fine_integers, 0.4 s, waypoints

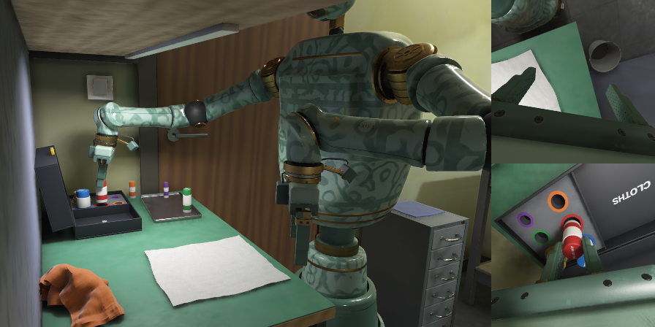R 566 -468 101, 15 -5 -99, 31 95 0, 28. L 347 250 127, 1 -1 -100, 55 84 0, 110. Base. Camera 764 761 404, -50 -84 -19, -86 50 3
56572,-46792,10099,4657,29475,-340,2754,34666,24982,12750,8990,30026,-82,11000,0,0,0

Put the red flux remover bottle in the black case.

56442,-46790,9049,4558,29481,-258,2278,34658,24976,12757,8990,30022,-82,11000,20,-12,9
